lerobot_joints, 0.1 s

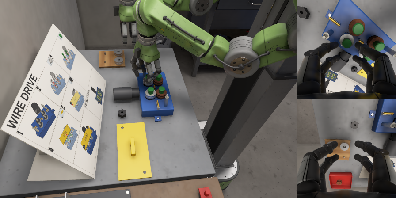R joints -8 -18 61 75 107 162 22, 453 -144 140, 0 0 -100, -6 100 0, 38, tips 18 -27 147, 18 27 147, -18 27 146, -18 -27 147. L joints -26 -23 56 79 121 146 92, 401 42 95, 0 0 -100, -56 83 0, 36, tips 19 26 147, 18 -26 147, -18 -24 147, -18 24 147. Torso joints 816. Base. Camera 498 650 635, -13 -66 -74, -99 13 6
{"right_j1.pos": -8.2, "right_j2.pos": -18.0, "right_j3.pos": 60.9, "right_j4.pos": 74.8, "right_j5.pos": 107.2, "right_j6.pos": 162.5, "right_j7.pos": 22.0, "right_grip.pos": 30, "right_thumb_x.pos": 18.2, "right_thumb_y.pos": -26.8, "right_thumb_z.pos": 146.8, "right_index_x.pos": 18.4, "right_index_y.pos": 26.9, "right_index_z.pos": 146.5, "right_middle_x.pos": -18.4, "right_middle_y.pos": 26.9, "right_middle_z.pos": 146.3, "right_ring_x.pos": -18.4, "right_ring_y.pos": -27.3, "right_ring_z.pos": 146.9, "left_j1.pos": -25.9, "left_j2.pos": -22.5, "left_j3.pos": 55.9, "left_j4.pos": 78.7, "left_j5.pos": 121.4, "left_j6.pos": 146.2, "left_j7.pos": 91.6, "left_grip.pos": 29, "left_thumb_x.pos": 18.7, "left_thumb_y.pos": 25.9, "left_thumb_z.pos": 146.8, "left_index_x.pos": 18.4, "left_index_y.pos": -26.3, "left_index_z.pos": 146.7, "left_middle_x.pos": -18.4, "left_middle_y.pos": -23.7, "left_middle_z.pos": 146.5, "left_ring_x.pos": -18.4, "left_ring_y.pos": 23.6, "left_ring_z.pos": 146.6, "t1.pos": 815.6, "forward.pos": 0.0, "left.pos": 0.0, "turn_left.pos": 0.0}

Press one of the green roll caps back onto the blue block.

{"right_j1.pos": -8.2, "right_j2.pos": -17.9, "right_j3.pos": 60.8, "right_j4.pos": 74.7, "right_j5.pos": 107.3, "right_j6.pos": 162.4, "right_j7.pos": 22.0, "right_grip.pos": 30, "right_thumb_x.pos": 18.2, "right_thumb_y.pos": -26.8, "right_thumb_z.pos": 146.8, "right_index_x.pos": 18.4, "right_index_y.pos": 26.8, "right_index_z.pos": 146.6, "right_middle_x.pos": -18.4, "right_middle_y.pos": 27.0, "right_middle_z.pos": 146.4, "right_ring_x.pos": -18.4, "right_ring_y.pos": -26.7, "right_ring_z.pos": 146.4, "left_j1.pos": -26.7, "left_j2.pos": -20.6, "left_j3.pos": 57.2, "left_j4.pos": 76.2, "left_j5.pos": 119.9, "left_j6.pos": 148.1, "left_j7.pos": 90.8, "left_grip.pos": 27, "left_thumb_x.pos": 18.7, "left_thumb_y.pos": 25.3, "left_thumb_z.pos": 146.7, "left_index_x.pos": 18.4, "left_index_y.pos": -24.8, "left_index_z.pos": 146.6, "left_middle_x.pos": -18.4, "left_middle_y.pos": -24.1, "left_middle_z.pos": 146.5, "left_ring_x.pos": -18.4, "left_ring_y.pos": 23.9, "left_ring_z.pos": 146.5, "t1.pos": 815.6, "forward.pos": 0.1, "left.pos": 0.1, "turn_left.pos": 0.0}
